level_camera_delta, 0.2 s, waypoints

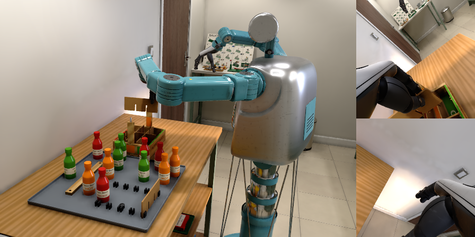R 166 341 1827, 0 100 0, -83 0 55, 96, tips 15 -12 123, 21 106 124, 4 106 125. L -101 422 1424, 1 100 4, -10 4 -99, 0, tips 14 -40 124, 21 -54 126, 4 -55 125. Base. Camera 664, 1 33 94, 100 -4 0

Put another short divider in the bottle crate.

R500500500500500500500 L507540535501514500501t501488496i499508497m500503499
